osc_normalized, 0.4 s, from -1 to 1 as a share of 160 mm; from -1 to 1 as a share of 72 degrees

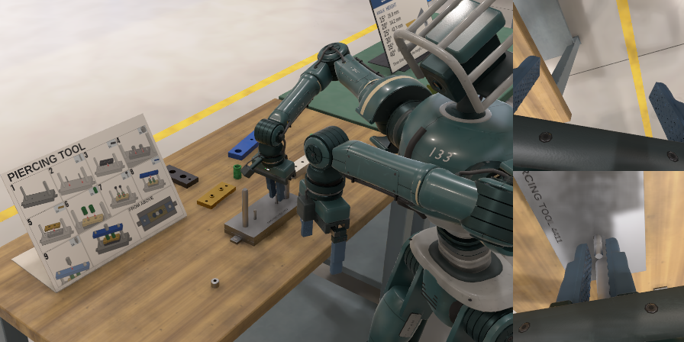R 254 -429 57, -16 -10 -98, 51 -86 1, 16. L 400 116 299, 0 0 -100, 0 100 0, 110. Base. Camera 874 1005 1052, -31 -80 -51, -93 36 0

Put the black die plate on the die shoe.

[0.081, -0.111, 0.180, 0.012, -0.019, -0.078, 0.70, 0.000, 0.000, 0.000, 0.000, 0.000, 0.000, -1.00, 0.000, 0.000, 0.000]
